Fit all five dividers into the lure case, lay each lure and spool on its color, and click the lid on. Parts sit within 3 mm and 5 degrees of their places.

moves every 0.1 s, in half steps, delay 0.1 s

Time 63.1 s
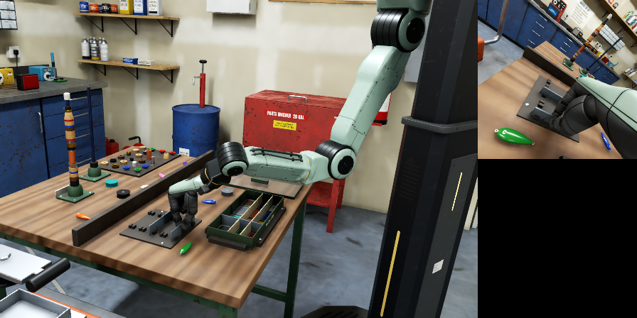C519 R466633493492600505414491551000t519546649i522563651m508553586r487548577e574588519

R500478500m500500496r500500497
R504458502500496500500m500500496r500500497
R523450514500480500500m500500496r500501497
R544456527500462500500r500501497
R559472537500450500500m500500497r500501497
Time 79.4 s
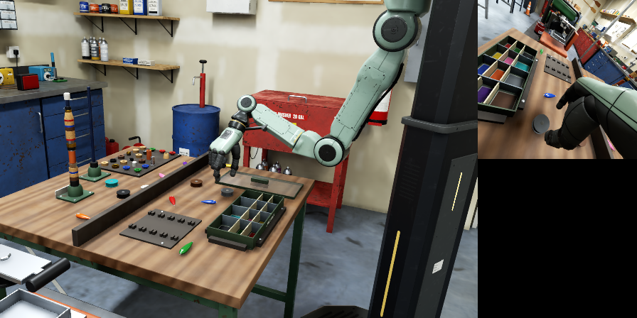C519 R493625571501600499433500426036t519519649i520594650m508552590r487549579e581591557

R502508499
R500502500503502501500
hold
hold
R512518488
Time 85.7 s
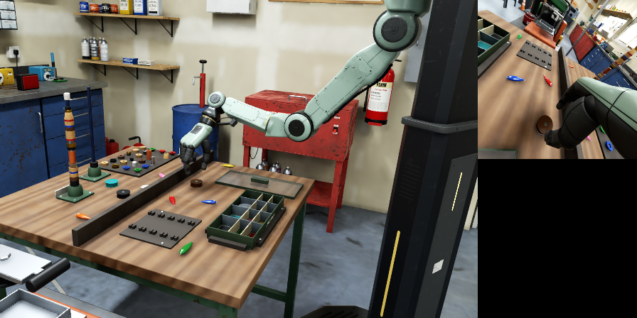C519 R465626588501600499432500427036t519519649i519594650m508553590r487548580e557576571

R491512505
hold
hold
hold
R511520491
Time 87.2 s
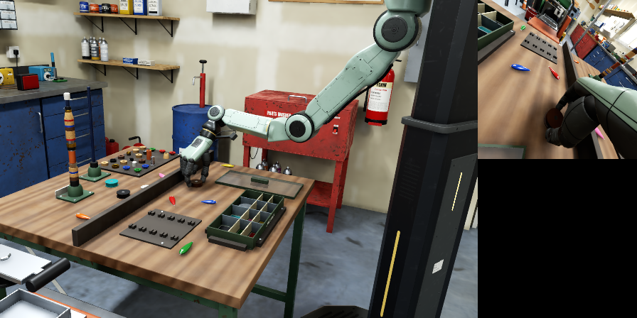C519 R466638587500600500432500427027t519524649i520588650m508553589r487548580e557576571

Rt500501500i500499500
R501500502t500504499i500495499m500500499r500500499
Rt501508498i501491498m500499496r500500496
Rt501510498i502489498
R500500500m500500496r500500496
Rt500510498m500500496r500500497
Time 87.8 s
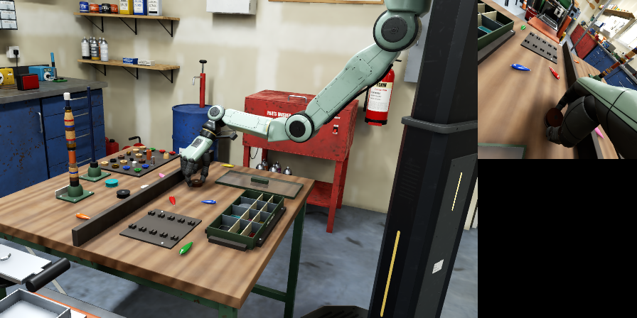C519 R466638587500600500432500427024t520526648i520586650m508552586r487549576e558576571

Rm500500496r500500497
Ri501490498m500500496r500500497
R499500498t501510499m500500496r500501497
R501498497
R507480496m500500497r500501497
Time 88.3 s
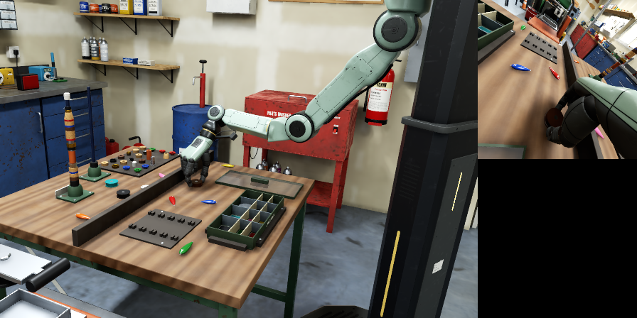C519 R466638587500600500432500427024t519526648i520586650m508552579r487549571e557576571

R515464491500502500500
R535466477500504500500m500501498r500501497
R556478461500506500500
R569484452500508500500
R576484447500508500500
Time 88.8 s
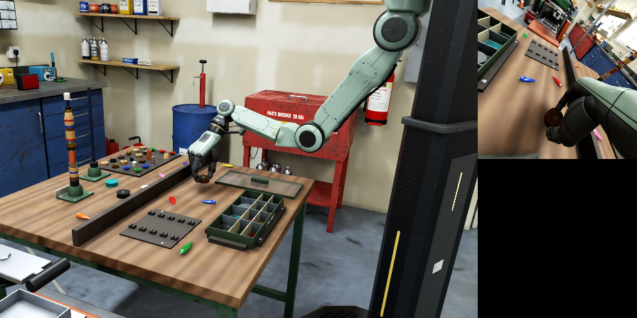C519 R475631580499600500429500429025t519526649i520586650m508553576r487551568e566583566

R581484444499508498500
R588482440499510498500
R594480434499510498500
R599480431499510498500
R595482433499510498500
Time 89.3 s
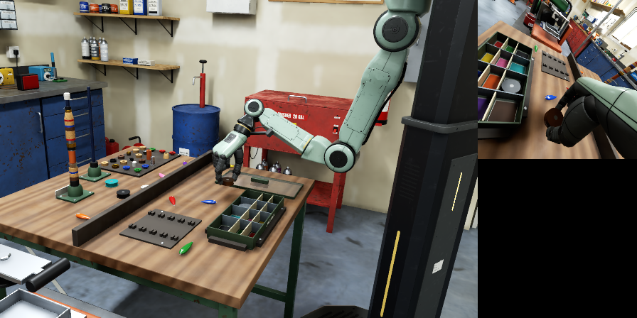C519 R498625564499600501423500436025t519526649i520586650m508553576r487551567e589594552

R588492437498510497500
R576504447498508497500
R548522467497504499500
R520534486
R503526498499500498500
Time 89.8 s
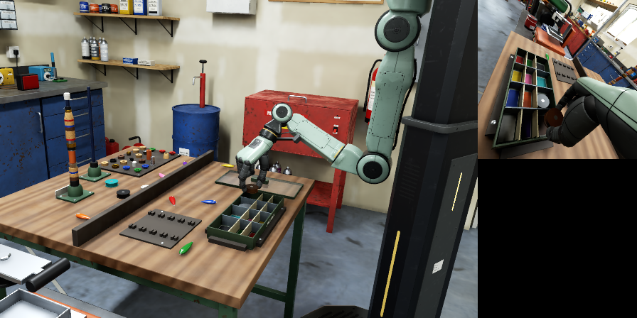C519 R517626551499600500419499442025t519526649i520586650m508553576r487551567e612598540

R499510498
hold
R500502500
Rt502508499i501493499m500501499r500501500
R500500500t500503500i500498500m500501500
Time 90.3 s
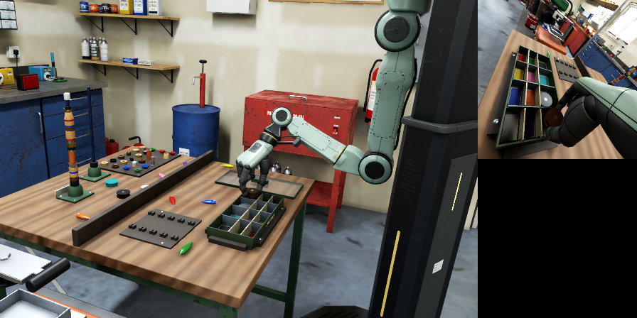C519 R517628550500600500419500441025t519526649i520586650m508553576r487551567e614598539

Rt500499500i500501500m500499500r500499500
R500498500m500499501r500499500
Rt500499500
R498496501t500499500i500501500
R499494503t500497500i500503500
R506482506t500494500i500506500m500500504r500499503
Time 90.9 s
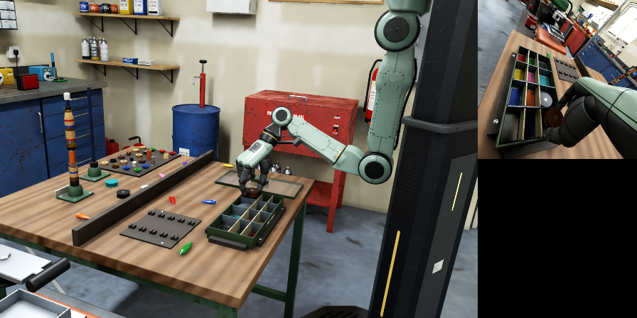C519 R517628550500600500419500441027t519524649i520588650m508553577r487550567e613598539

R515472514t501498500i500502500m500500507r500499506
R537480531t501497500i500503500m500500507r500500508
R559492548m500500507r500499507
R574500561m500500506r500499506
R578502563t500499500
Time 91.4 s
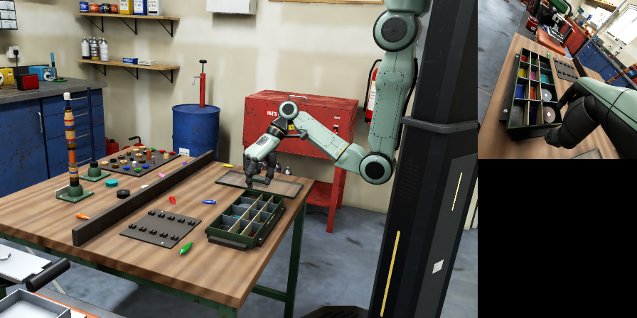C519 R525623557499600500419499442034t520519649i520593650m508553585r487549576e615598538

R574502561
R564504552r500500501
R548502541
R534502529
R518502515
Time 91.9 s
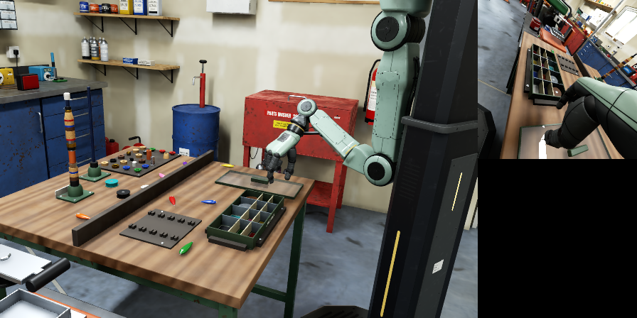C519 R543624572498600499419498442035t520519649i520594650m508553589r487548579e618597533

R506500506501500497500
R501500502
hold
hold
B500500502
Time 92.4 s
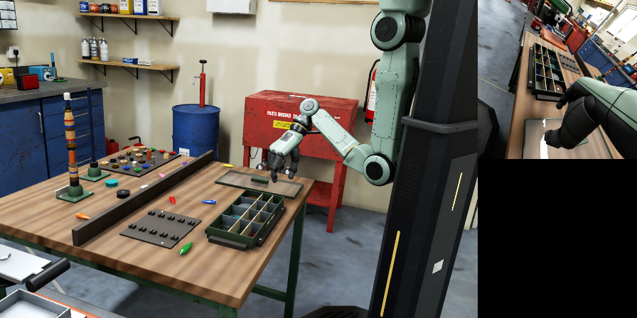C519 R545624574500600500419500442036t520519649i520594650m508553589r487548580e617597533

B500500508
B500500515
B500500521
R499500498 B500500526
B500500532
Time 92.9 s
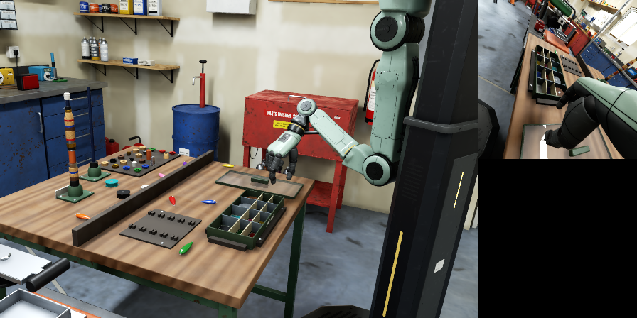C519 R543624570500600500422500438036t520519649i520594650m508553589r487548580e617597533

B500500537
B500500542
B500500546
B500500551
R499500498 B500500554
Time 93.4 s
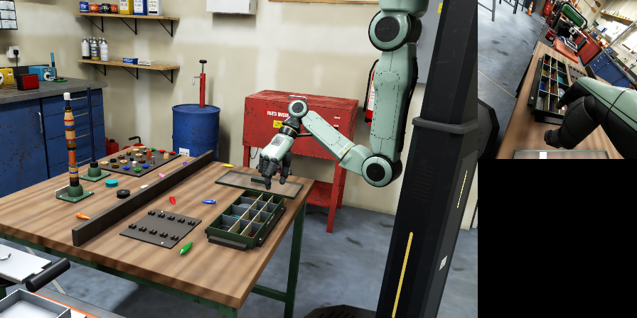C519 R536624555500600500434500425036t520519649i520594650m508553589r487548580e615597532

B500500558
B500500561
B500500564
B500500566
B500500567
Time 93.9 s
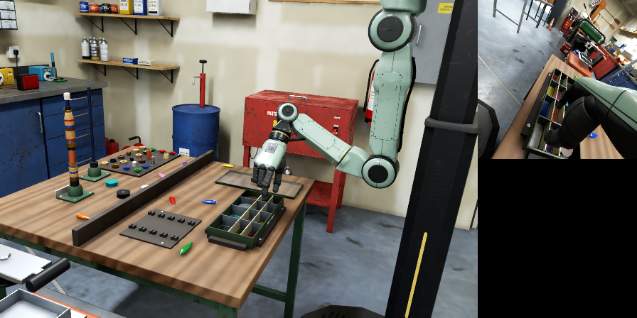C519 R531624533500600500453500411036t520519649i520594650m508553589r487548580e614597530

B500500569
B500500569
B500500569
B500500569
B500500568
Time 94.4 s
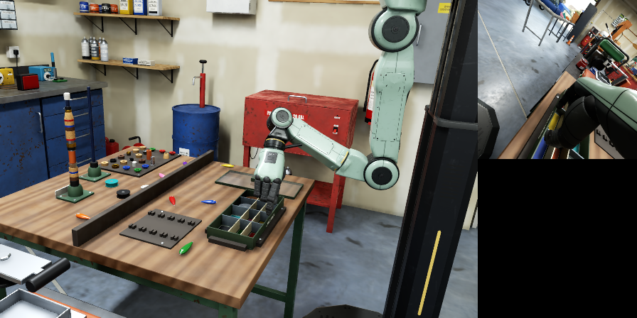C519 R531624511500600500476500403036t520519649i520594650m508553589r487548580e613597527

B500500566
B500500564
B500500562
B500500560
B500500556
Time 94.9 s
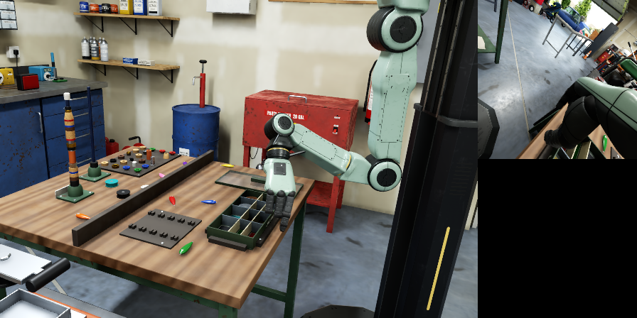C519 R537624489500600500500500400036t520519649i520594650m508553589r487548580e612597525

B500500552
B500500548
B500500543
B500500538
B500500533
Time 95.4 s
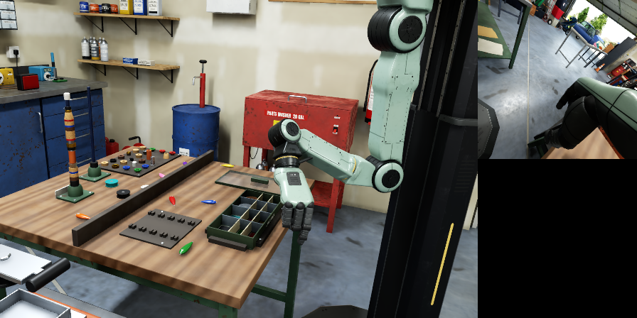C519 R545624473500600500519500402036t520519649i520594650m508553589r487548580e612597522

B500500528
R498500501 B500500523
B500500517
B500500511
hold
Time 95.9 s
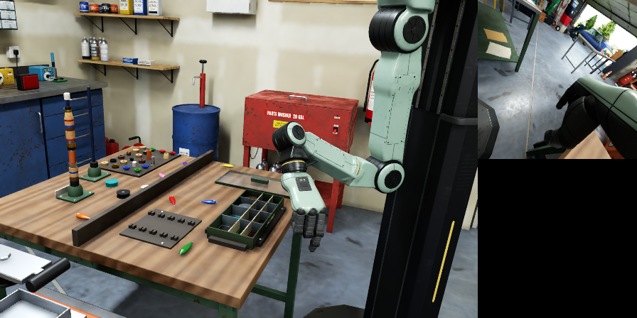C519 R550624466500600500528500404036t520519649i520594650m508553589r487548580e612597521

B506500501
B519500499
B533500499
R493502500 B543500500
B546500500
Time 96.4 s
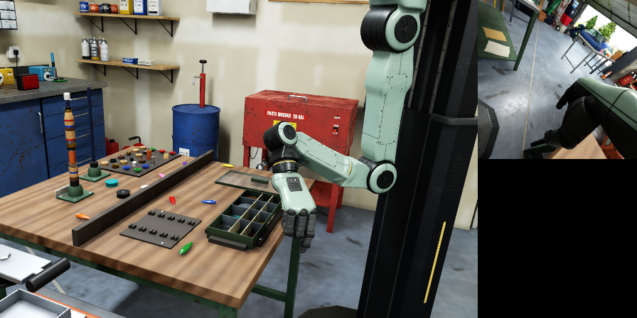C519 R541624464500600500528500404036t520519649i520594650m508553589r487548580e605597519

B544500500
B535500499
B522500500
B508500498
B501500489
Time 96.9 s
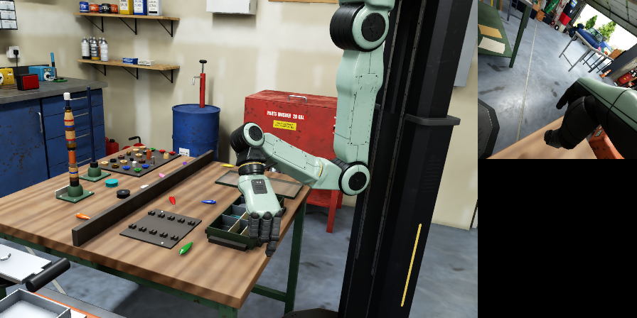C519 R522624459501600500528500404036t520519649i520594650m508553589r487548580e585597514

B499500475
B499500461
R496502500 B500500452
B501500449
B500500452
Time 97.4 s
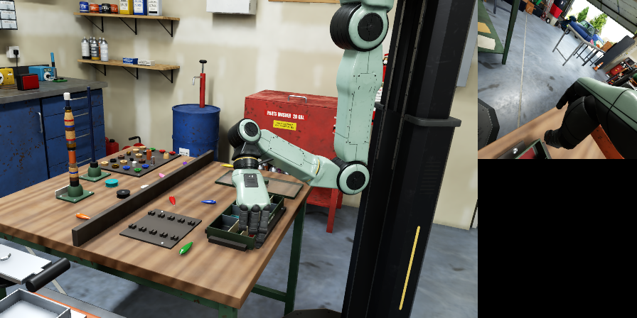C519 R516624469500600500516500401036t520519649i520594650m508553589r487548580e585597515

B500500461
B500500474
B500500489
R499500498
hold
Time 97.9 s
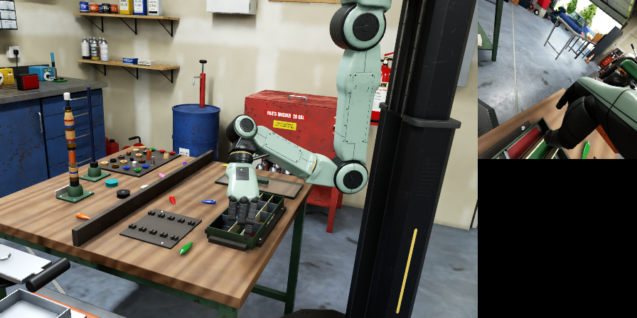C519 R511624478500600500505500400036t520519649i520594650m508553589r487548580e584597516

hold
hold
hold
R475498517500508500500
R452498536500516500500
R437498547500520500500
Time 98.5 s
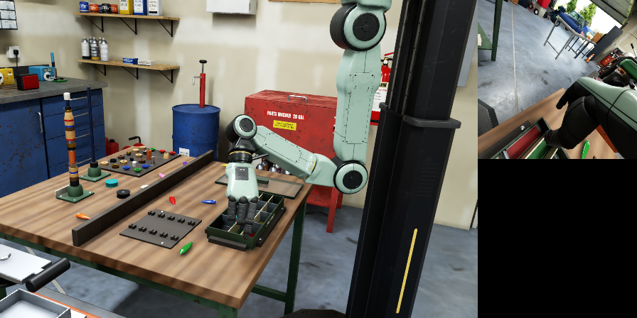C519 R508624480500600500501500400036t520519649i520594650m508553589r487548580e581598516

R429498552500522500500
R418496561502526499500
R408496567503530501500
R404496569501532502500
R403496572501532502500
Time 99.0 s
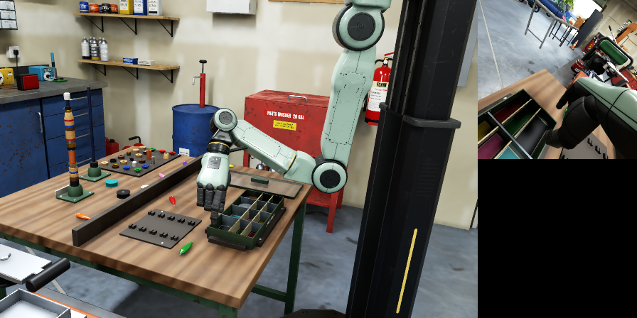C519 R489623494501600499480499402036t520519649i520594650m508553589r487548580e569597516

R403496572503530501500
R402496570503530501500
R404496569501532502500
R405494571501532502500
R402494570503532501500
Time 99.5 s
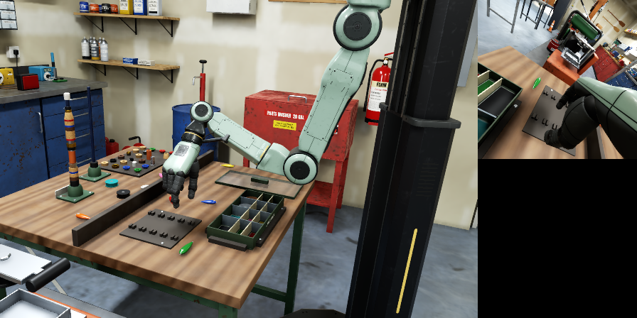C519 R462622514501600499452499412036t520519649i520594650m508553589r487548580e550594523

R402496570504532502500
R402496570502532503500
R402494570501532502500
R402494570501532502500
R402496570502532503500
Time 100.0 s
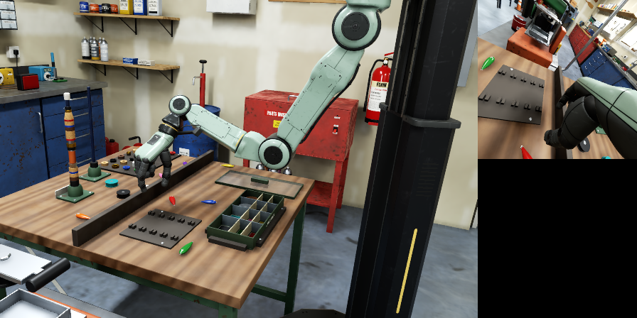C519 R436621534501600499428500430036t520519649i520594650m508553589r487548580e532586532

R404496569502530503500
R406498568504530502500
R413508562504528502500
R428520551501524502500
R456534529501514502500
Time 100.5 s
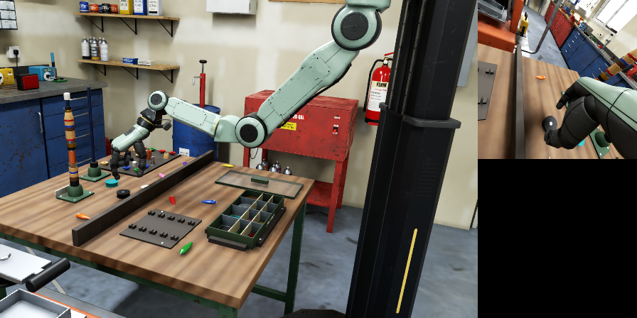C519 R409622555501600500411501454036t520519649i520594650m508553589r487548580e511570542

R483538510502506503500
R497526499
hold
hold
hold
